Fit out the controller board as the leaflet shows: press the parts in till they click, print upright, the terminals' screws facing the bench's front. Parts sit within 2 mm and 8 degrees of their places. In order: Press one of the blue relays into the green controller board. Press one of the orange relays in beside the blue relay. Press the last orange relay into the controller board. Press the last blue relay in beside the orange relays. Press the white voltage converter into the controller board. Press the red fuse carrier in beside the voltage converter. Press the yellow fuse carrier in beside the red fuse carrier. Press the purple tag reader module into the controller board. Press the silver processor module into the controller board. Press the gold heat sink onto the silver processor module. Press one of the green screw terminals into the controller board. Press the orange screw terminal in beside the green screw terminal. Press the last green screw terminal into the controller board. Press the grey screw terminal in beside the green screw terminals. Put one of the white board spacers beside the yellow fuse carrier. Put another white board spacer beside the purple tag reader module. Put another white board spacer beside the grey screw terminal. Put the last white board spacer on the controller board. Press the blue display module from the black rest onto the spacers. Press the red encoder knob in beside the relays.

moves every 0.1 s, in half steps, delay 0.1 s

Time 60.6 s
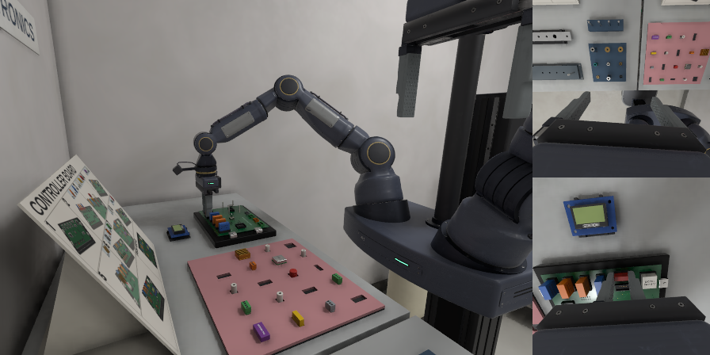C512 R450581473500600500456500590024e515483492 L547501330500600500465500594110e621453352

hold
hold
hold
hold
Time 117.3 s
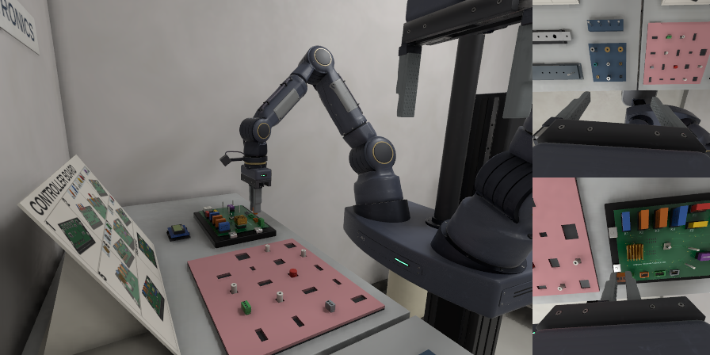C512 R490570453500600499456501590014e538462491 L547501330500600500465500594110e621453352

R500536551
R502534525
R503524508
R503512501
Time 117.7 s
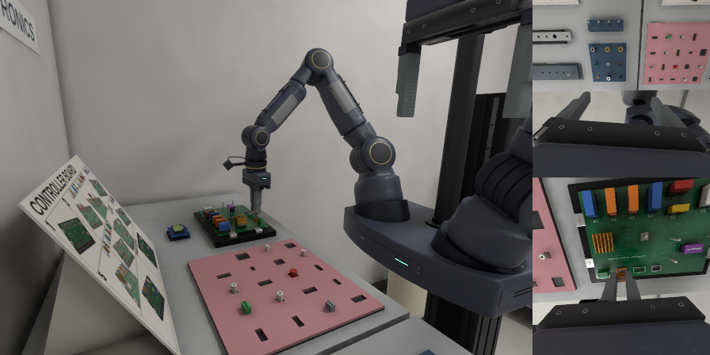C512 R490575465500600500456501590014e538463495 L546501330500600500465500594110e621453352

R502504499
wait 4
R502498499
hold
R502498499
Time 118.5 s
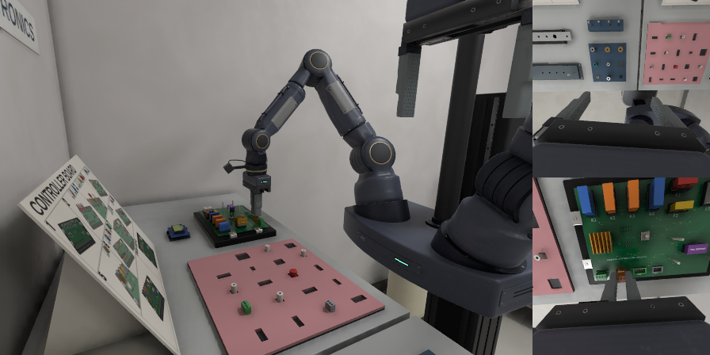C512 R490578465500600500456500590014e537463495 L546501330500600500465500594110e621453352

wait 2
R500504500
R500508500
R503510501
R503508501
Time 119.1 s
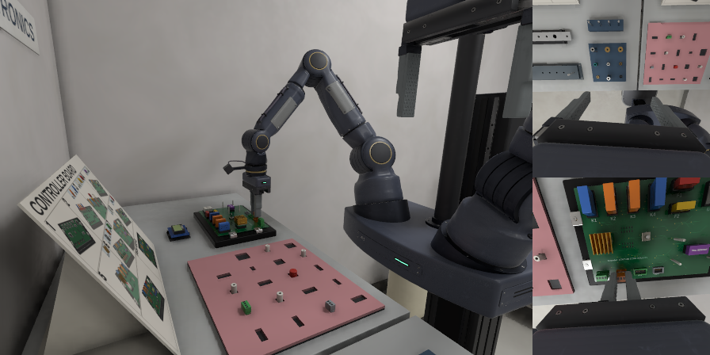C512 R490579465500600500456500590014e536464494 L547501330500600500465500594110e621453352

R503508501
R502508499
R502510499
R502508499
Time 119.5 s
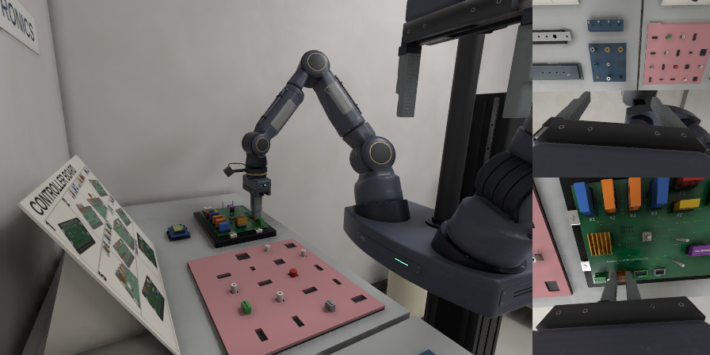C512 R490580465500600500456500590014e535464494 L547501330500600500465500594110e621452352

R502508499
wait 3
R502504499
R502500499500500500514
R502498499500500500507
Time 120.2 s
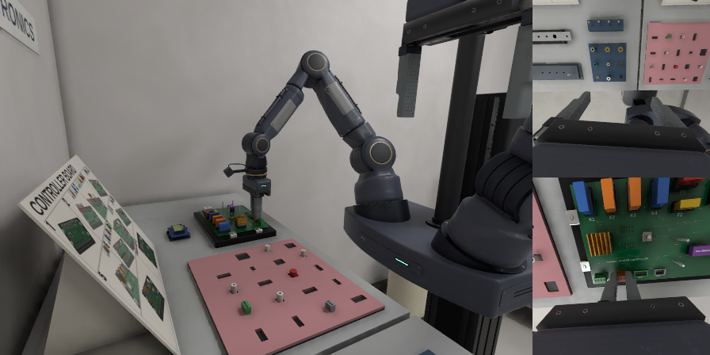C512 R490581465500600500456500590014e535464494 L547501330500600500465500594110e621453352

hold
hold
hold
hold
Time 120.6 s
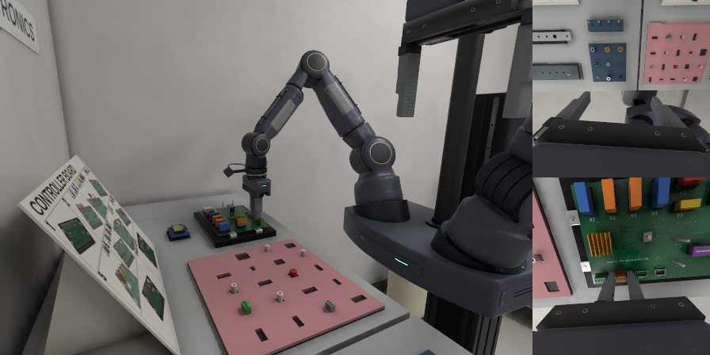C512 R490580465500600500456500590021e535464494 L546501330500600500465500594110e621453352

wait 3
R501482502
R501464497500500500515
R501450479
R502450455
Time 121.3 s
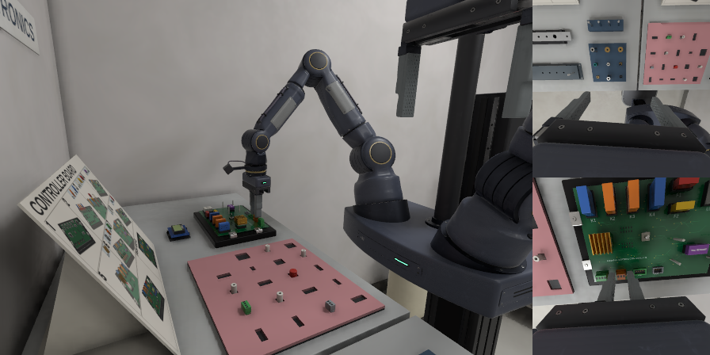C512 R490577465500600500456500590021e537463494 L546501330500600500465500594110e621452352

R501466426e494500481
R500484403
R502496392
R503498387
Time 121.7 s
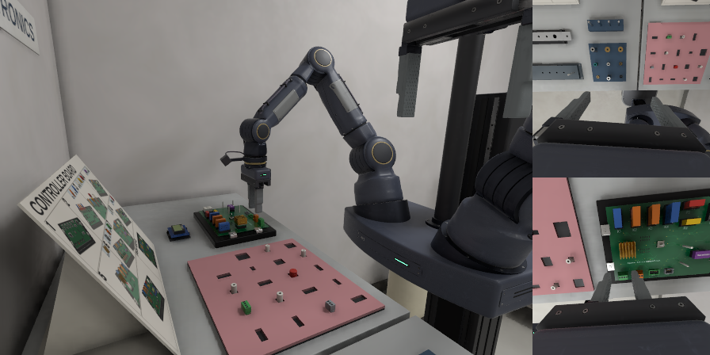C512 R490570451500600500456500590036e537463490 L547501330500600500465500594110e621453352

R502498390
R502498390
R500500391
R501500388
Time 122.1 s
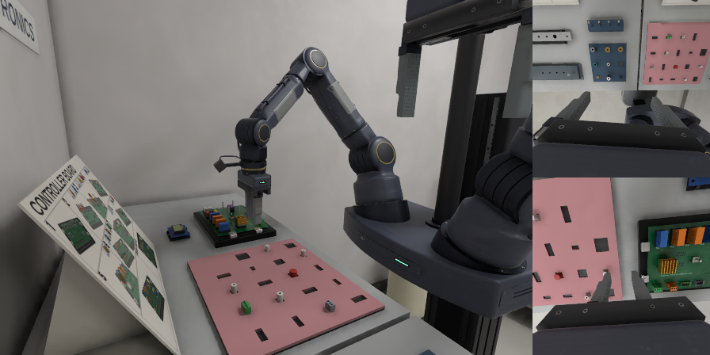C512 R489570428500600501456500590036e529466478 L546501330500600500465500594110e621453352

R501500388
R502498392
R500498392
R500498392
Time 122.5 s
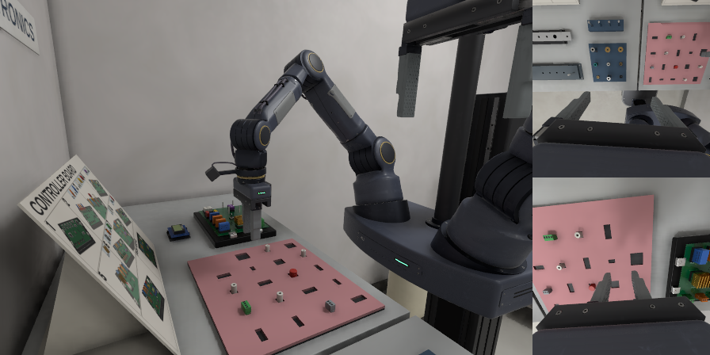C512 R489570408500600501456500590036e524471462 L547501330500600500465500594110e621453352

R500500392e486542425
R502502390
R501512394
R501522401
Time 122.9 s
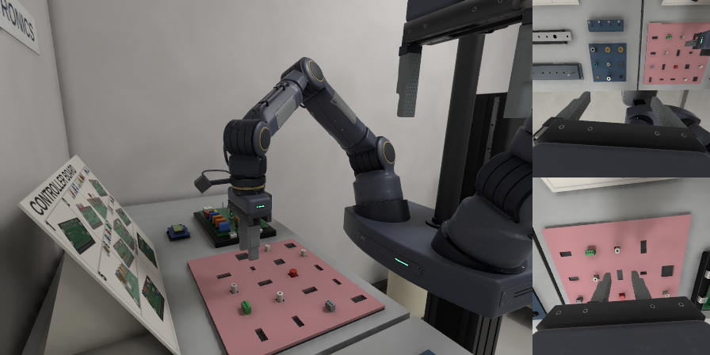C512 R489570382501600500456500590036e521480446 L547501330500600500465500594110e621452352

R501534426
R499540454
R498534482
R499524496
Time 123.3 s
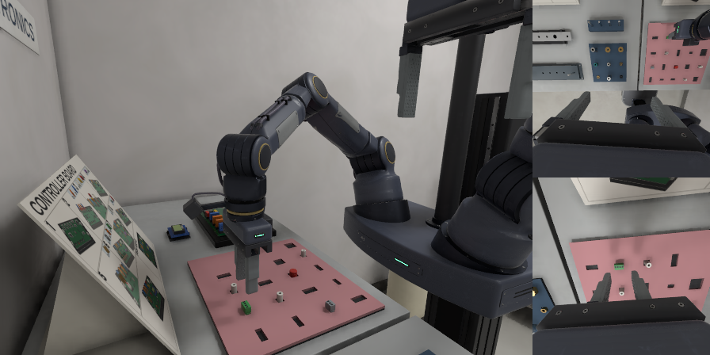C512 R489577366501600501456500590036e521491432 L547502330500600500465500594110e621452352

R501510504
hold
hold
hold
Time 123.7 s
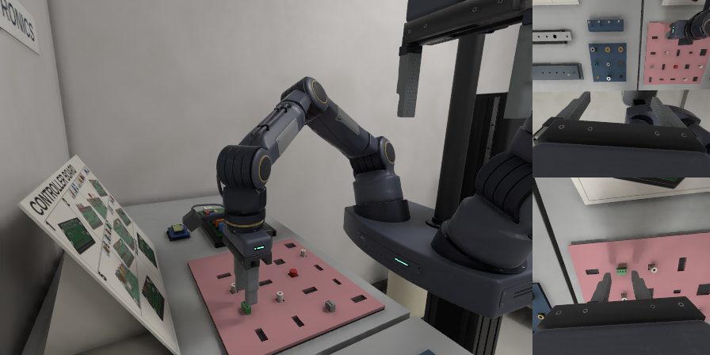C512 R489580365500600500456500590036e521492430 L547501330500600500465500594110e621452352

hold
hold
R499498504
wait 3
R503512503
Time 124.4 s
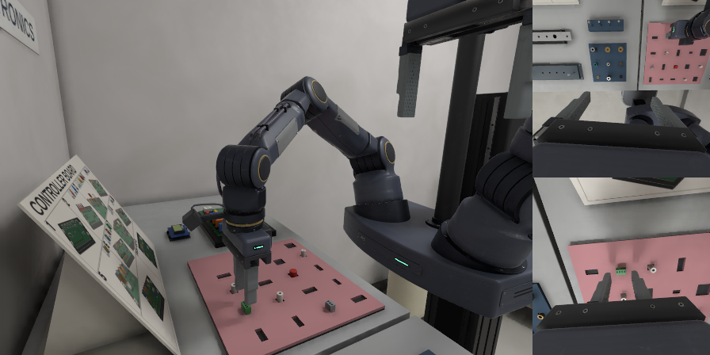C512 R488580365500600500456500590036e521492431 L547501330500600500465500594110e621452352

R503524503
R501530504
R501526502
R501520502
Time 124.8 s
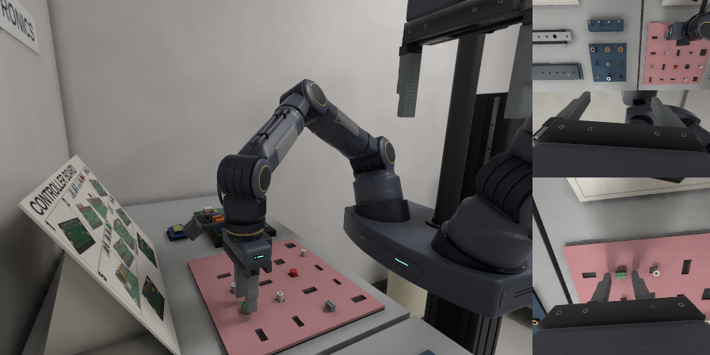C512 R489585365500600500456500590036e520494430 L547501330500600500465500594110e621452352

R501510502
hold
hold
R503498501500500500464
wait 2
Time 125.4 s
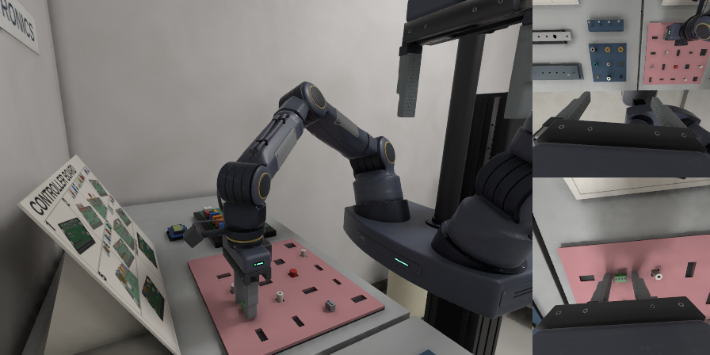C512 R488587365500600500456500590036e520495429 L547501330500600500465500594110e621452352

hold
hold
hold
hold
